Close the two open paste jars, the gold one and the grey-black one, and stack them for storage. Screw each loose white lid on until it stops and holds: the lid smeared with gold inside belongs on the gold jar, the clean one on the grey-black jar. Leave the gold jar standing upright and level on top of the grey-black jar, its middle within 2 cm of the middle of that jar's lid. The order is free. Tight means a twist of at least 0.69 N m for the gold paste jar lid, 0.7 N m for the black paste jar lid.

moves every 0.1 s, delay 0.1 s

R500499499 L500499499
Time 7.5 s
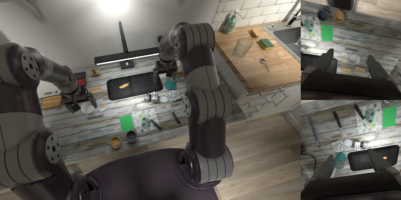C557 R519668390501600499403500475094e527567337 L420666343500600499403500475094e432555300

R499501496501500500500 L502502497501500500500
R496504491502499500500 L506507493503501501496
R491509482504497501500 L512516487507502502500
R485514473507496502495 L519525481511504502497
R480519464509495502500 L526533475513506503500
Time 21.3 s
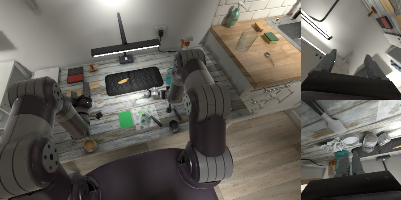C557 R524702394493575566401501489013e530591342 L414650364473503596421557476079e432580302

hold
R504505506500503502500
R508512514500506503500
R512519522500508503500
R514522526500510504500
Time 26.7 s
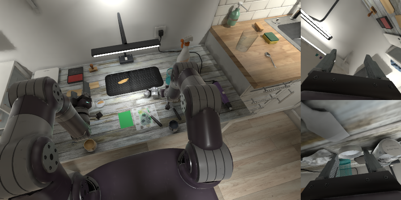C557 R525718407494574567400500491070e531609347 L414650364473503596421557476079e432580302

R500499499500500500460
R500499499500500500490
R500499499500500500490
R500499499500500500490
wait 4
R500493498 L502499500501502499500
R500486497 L505498502503505497500
R499476494 L510496504506510496500
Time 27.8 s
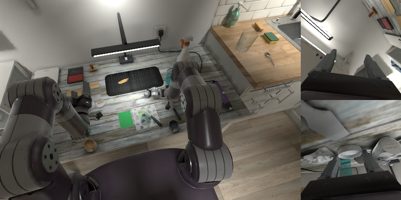C557 R525715407494574567400500491063e531606346 L415650364476502597422559480079e431580302

R497468491498501501500 L514494506508514494500
R492459488495503503500 L518494507509517492500
R485454485491504506500 L521493507509520492500
R476452482486507508500 L522493507509522492500
R471455481483508508500 L521494507508522492500
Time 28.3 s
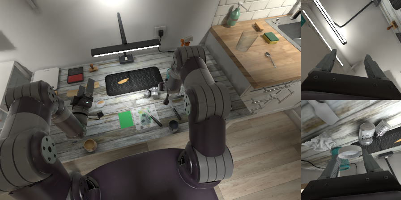C557 R519693400492581558400492498063e527582340 L425647369507487599430570514079e424586303

R474465483485507507500 L517495505506518494500
R479474488488506505500 L512496503503513497500
R483478490490506504500 L510497502502510498500
R484479490491505504500e493483494 L510497502503509498500e497503500
R479476489491505506500 L512496503503511497500e496507504
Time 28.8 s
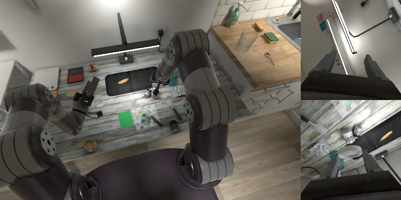C557 R508679393490591540402484513063e523568333 L432646372530479593442573535079e421591304

R466466488490508512500e494480487 L516495505504517496500e497504503
R454458488488509519500 L520494505504521496500e493511509
R448455491489508524500e499483487 L521493505504523496500e494511512
R447457494489507528500 L521495505502523497500
R445455495487507530500 L521494506502522498500
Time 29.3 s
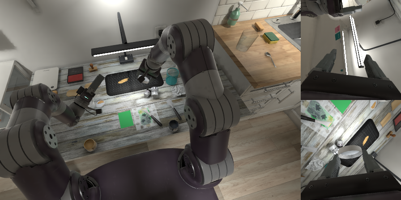C557 R485658388464590526416457534063e522558325 L442642375559470575465574558079e418596309

R447457494485505528500 L521495505501521499500
R453460495485504524500 L518495503501519501500
R462467495487502520500 L514497502501515501500
R474477496490501514500 L509498502500510501500
R485486497493500508500 L506498501500505501500
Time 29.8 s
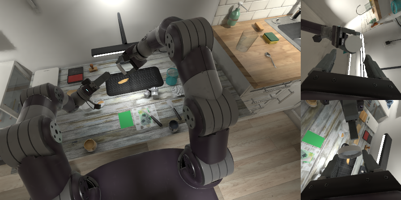C557 R463640386433574509440440552063e520558326 L451641378579469552485573567079e419601314

R494493498497500504500 L503498499500502500500
hold
hold
hold
L505497502
L509494506500500500494
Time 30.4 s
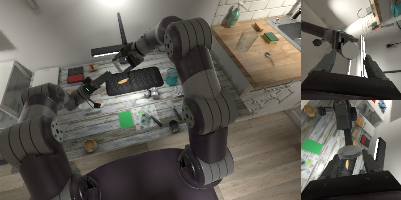C557 R461638386431572507442439554063e520559326 L451641378580469551486573567079e419601314

L514492509
L517491510
L515492509
L512494507
L508496504
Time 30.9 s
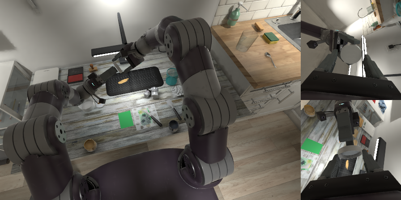C557 R461639386431572507442439554063e520559326 L459637383580469551486573567073e424599316

L505497502
hold
hold
L500499499500500500460
L500499499500500500460
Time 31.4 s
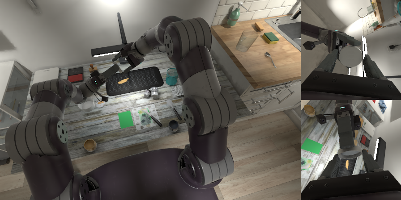C557 R461639386431572507442439554063e520559326 L460636384580469551486573567073e425598317

L500499499500500500460
L501499499501500500490
L501499498501500500490
L501499498500500500490
hold
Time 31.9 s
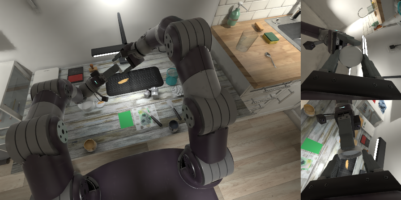C557 R461639386431572507442439554063e520559326 L460636384580468551486573567062e425598317

L500499499
hold
hold
hold
R501499499500500500517
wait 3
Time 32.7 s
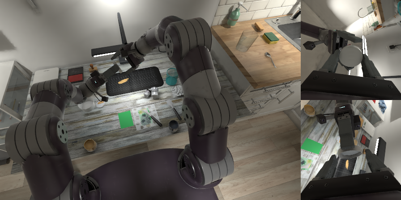C557 R461638386431572507442439554080e520559326 L460636384580468551486573567062e425598317

R502497498 L499500498
R505495498 L496501496
R510492497501500499500 L492502493497498499500
R517490496503500496500 L487503490492496496500
R526494493507499489500 L483504487485492491500
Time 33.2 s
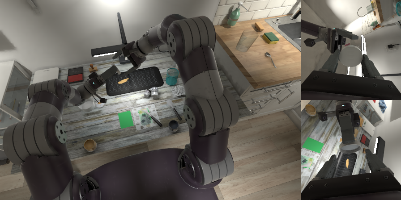C557 R466636385433574509441439553080e522556324 L457638382578470555486577562062e423597315

R535500490511497481500 L480504486475486485500
R542508486514495474500 L480504485468480480500
R546515484515493468500 L481505486464475477500
R547521485515492467500 L482506486463471477500
R547526488516491472500 L481508485465469478500
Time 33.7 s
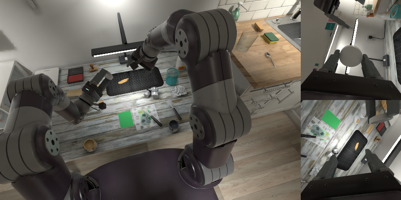C557 R488642379471593525412464532080e524546312 L446641375539492592507600506062e428579306

R544532491518492481500 L484512483466468479500
R541538493521493489500 L490516481466470481500
R540542493523494494500e507517507 L500524480466475483500e521475487
R541543494526495496500 L512532481466483484500
R545545495527496494500 L523538482465488484500
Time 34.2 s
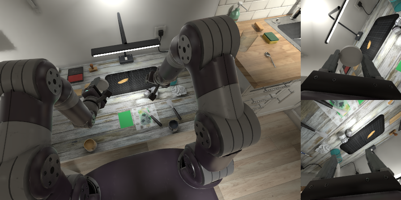C557 R509662376484580558404475508080e526552315 L443652365500545589547579460062e443558298

R544544493528498492500 L531543483465492484500
R543544492528500490500 L534545482466494486500
R543543491527501488500 L534544482466494489500
R538540485526501488500 L536540481468495492500
R531535477524499491500 L539534481473497495500
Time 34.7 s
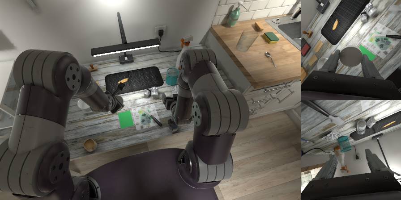C557 R531685371493546589400491497080e535591333 L460676355506589545568530433062e454560303

R521527469520495495500 L540527482479499498500
R510520463516491499500 L541520485486502499500
R504515461514488501500 L543516486491504500500
R501514457514485502500e569546451 L546515486493505501500e533513508
R498514453514483503500e573543433 L547514487494506501500e534513506
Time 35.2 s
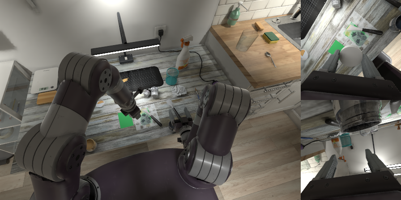C557 R537697353477517596403496478080e564624321 L482688347507598520567510426062e468568309

R496515455513484502500e562541430 L549515486494506501500e519508504
R496518462511487501500 L550517485493506501500
R495520474507491500500 L551517486493506502500
R495521486503496499500 L552517486493505502500
R497517495501499500500 L548515487494504502500
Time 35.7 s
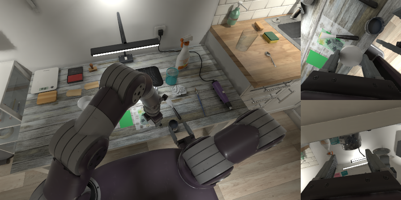C557 R534706338460500591409500460080e581642295 L508696340503600506559503419062e486579308

R498512499500500500500 L540513489496504502500
R499506500 L530510492497503502500
R499502499 L519506495498502501500
L509503497
hold
